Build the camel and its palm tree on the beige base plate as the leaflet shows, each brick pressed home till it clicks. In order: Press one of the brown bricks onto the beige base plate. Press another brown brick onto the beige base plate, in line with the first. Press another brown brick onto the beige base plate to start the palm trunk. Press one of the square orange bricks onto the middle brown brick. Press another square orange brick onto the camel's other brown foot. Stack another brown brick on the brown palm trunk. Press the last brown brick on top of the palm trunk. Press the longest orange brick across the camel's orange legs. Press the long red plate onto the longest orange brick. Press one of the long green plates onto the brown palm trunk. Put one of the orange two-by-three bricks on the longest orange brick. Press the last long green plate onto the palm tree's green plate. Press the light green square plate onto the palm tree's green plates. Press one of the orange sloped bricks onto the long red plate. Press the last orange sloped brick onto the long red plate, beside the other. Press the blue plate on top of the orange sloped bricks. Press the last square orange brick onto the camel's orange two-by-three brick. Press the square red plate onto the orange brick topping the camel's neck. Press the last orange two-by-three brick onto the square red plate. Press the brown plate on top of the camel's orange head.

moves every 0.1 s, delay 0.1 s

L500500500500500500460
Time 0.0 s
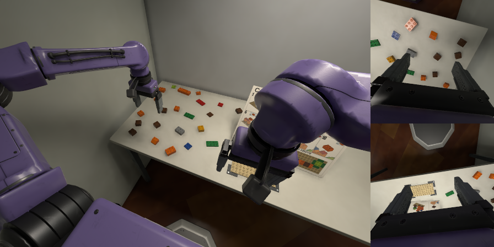C550 R536585282500600500406500535094e605520234 L464607361500600500406500535094e406538303

R506503499500501500500 L495503501500501500460
R516507499500502500500 L486507503500503500472
R530514498500504500500 L476517505500506500500
R543519498500505500500 L468527507500508500500
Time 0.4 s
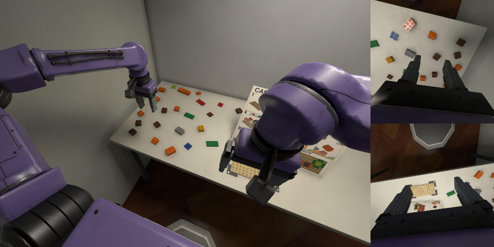C550 R540586282500600500407500537094e608522232 L461609362500600500407500538049e404540302

R552524497500506500500 L463538509500510500500
R558528497500506500500 L459546510500511500500e476535498
R561530497500507500500 L458551510500511500500e477537497
R562531496500507499500 L457554510500511501500e480537497
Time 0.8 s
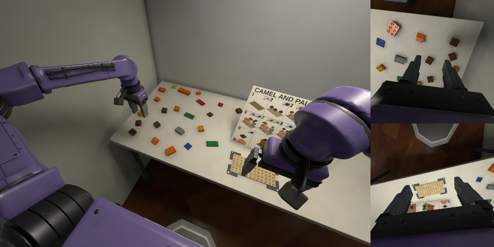C550 R558595281499600500410499543094e619531223 L448623365501600500413501549049e396550302

R563532496500507499500 L458555509501510501500
R563532496500507499500e527545468 L460556509501510501500
R563532497500508499500e524547469 L465553508501509500500
R563533497499508499500 L470548507500508500500
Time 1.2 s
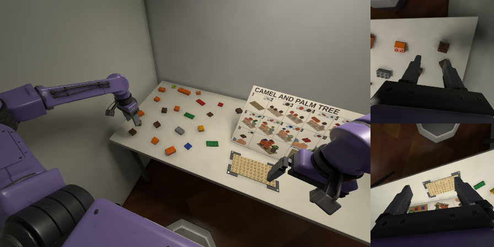C550 R579605280499600501414499550094e629546211 L435641368500600500419500558049e392560301

R559531497499507499500 L479539505
R552528497499506499500e511543475 L487530503501503500500
R541522497500505498500e507536482 L494519502
R531517498
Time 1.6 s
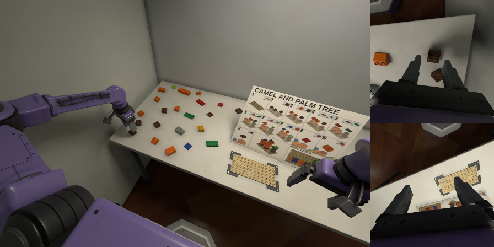C550 R596615279499600500418499557094e633560203 L429652369500600500422500562049e392564302

R520511499500502498500
hold
hold
hold
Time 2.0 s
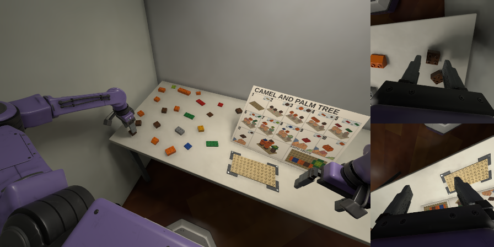C550 R601618279500600500419500558094e633564201 L429653370500600500422500562049e392564302

R501500500 L500502500
L500511500
L499521500499499501500
L499524501
L499520501
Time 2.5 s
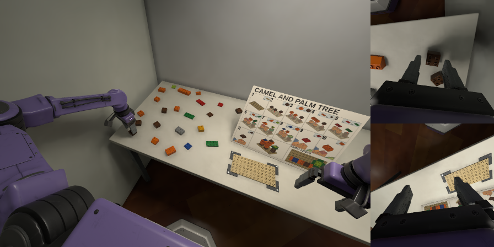C550 R602618279500600500419500558094e633564201 L429657370500600500421500562049e394564305

L500512501
L500505500
hold
hold
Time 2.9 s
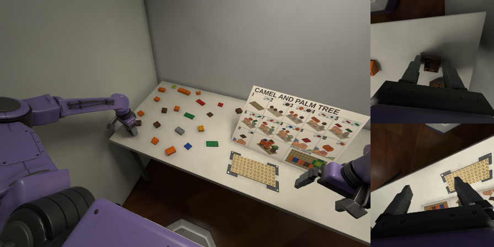C550 R602618279500600500419500558094e633564201 L429661370500600499421500562049e395564306

hold
L500500500500500500460
L500500499500500500460
L500500499500500500465
